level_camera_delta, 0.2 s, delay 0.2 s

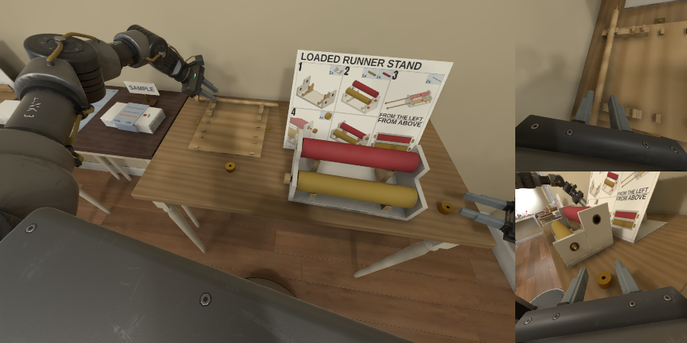R 549 474 237, -74 29 60, 63 0 78, 48. L -174 461 713, 60 76 26, -13 41 -90, 27. Base. Camera 525, 0 81 59, 100 0 0

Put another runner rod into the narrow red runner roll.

R500500500500500500500 L498501503501499501500 B500500500
